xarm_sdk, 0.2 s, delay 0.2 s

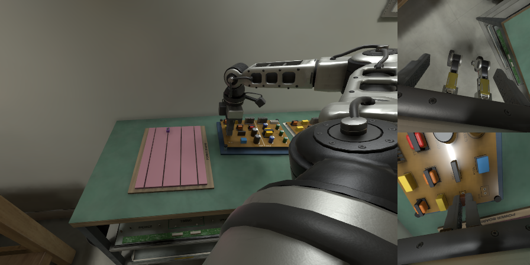R 327 -519 872, 0 0 -100, -64 76 0, 8. L 388 113 1022, 0 0 -100, 0 -100 0, 110. Base. Head -50 40. Camera 95 -65 1275, 49 -59 -64, -77 -64 0
right.set_servo_cartesian([326.5, -518.6, 871.8, 179.8, -0.1, -139.9])
right.set_gripper_position(59)
left.set_servo_cartesian([387.9, 113.2, 1022.1, 180.0, 0.0, 0.1])
left.set_gripper_position(850)
base.move(0.0, 0.0, 0.0)
head.move(-50.1, 39.6)

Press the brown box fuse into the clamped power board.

right.set_servo_cartesian([326.5, -518.6, 866.8, 179.8, -0.1, -139.9])
right.set_gripper_position(0)
base.move(0.1, -0.1, 0.0)
